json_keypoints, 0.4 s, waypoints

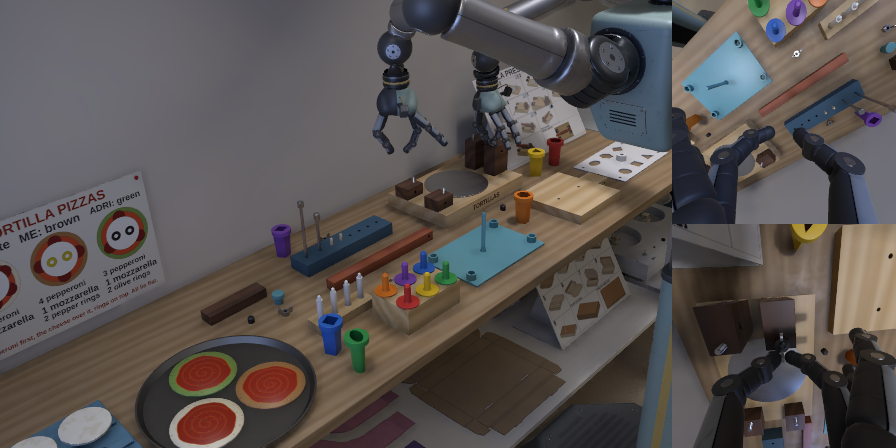R 570 -114 160, -8 -2 -100, -100 0 8, 3, tips 0 -12 145, 23 79 145, 0 8 147, -23 78 145. L 478 352 308, 0 0 -100, 64 77 0, 20, tips 0 20 145, 23 -103 129, 0 -18 147, -23 -100 131. Base. Camera -627 1466 949, 68 -56 -47, -66 -74 -8
{"right": {"points": [579.4, -111.9, 279.3, 581.3, -114.1, 158.8, 558.7, -114.3, 160.6], "thumb": [0.0, -11.9, 145.0], "index": [23.0, 79.3, 144.9], "middle": [0.0, 8.5, 146.7], "ring": [-23.0, 77.9, 145.3]}, "left": {"points": [477.6, 352.3, 428.4, 491.0, 367.1, 308.4, 465.3, 336.4, 308.4], "thumb": [0.0, 19.6, 144.7], "index": [23.0, -102.7, 128.9], "middle": [0.0, -18.0, 146.8], "ring": [-23.0, -100.3, 131.2]}, "base": [0.0, 0.0, 0.000]}

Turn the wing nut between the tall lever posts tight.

{"right": {"points": [579.3, -111.9, 279.1, 596.8, -114.0, 157.4, 543.2, -114.3, 161.6], "thumb": [0.0, -27.8, 144.8], "index": [23.0, 97.1, 134.6], "middle": [0.0, 25.0, 146.6], "ring": [-23.0, 97.4, 133.1]}, "left": {"points": [477.5, 352.3, 428.4, 490.9, 367.2, 308.4, 465.3, 336.6, 308.4], "thumb": [0.0, 19.5, 144.7], "index": [23.0, -103.1, 129.5], "middle": [0.0, -18.3, 147.1], "ring": [-23.0, -103.9, 127.6]}}
